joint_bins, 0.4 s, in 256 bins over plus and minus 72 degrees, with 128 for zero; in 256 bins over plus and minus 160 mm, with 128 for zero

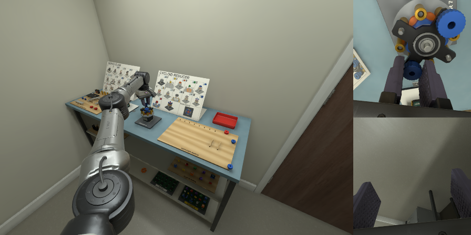R joints -8 112 26 114 -63 96 -148, 377 -427 292, 0 0 -100, 0 -100 0, 94. L joints 83 107 -80 37 89 -94 -130, 47 916 132, 0 0 -100, -87 -50 0, 23. Torso joints 293. Base. Head 84 35. Camera 169 87 580, 9 81 -57, 99 -10 0

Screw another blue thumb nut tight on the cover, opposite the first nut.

128 128 128 128 128 128 128 255 128 129 127 130 128 129 71 102 128 128 128 128 128 128
